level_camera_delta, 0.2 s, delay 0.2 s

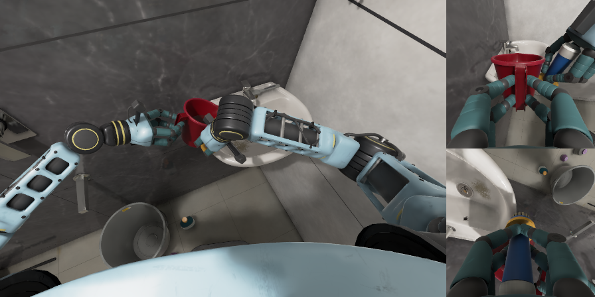R -35 475 304, -25 91 34, -73 5 -68, 0, tips 19 -5 128, 19 5 129, -19 12 129, -19 -15 130. L -135 440 338, 75 44 48, 53 3 -85, 11, tips 18 13 131, 19 -13 131, -19 -13 131, -19 13 131. Base. Camera 1505, 0 86 51, 100 0 0

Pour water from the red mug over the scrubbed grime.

R498497498500500500501t499516490i500471479m500468478r500535478 L510484503488501520489t500473485i500540470m500539472r500462474 B500500500
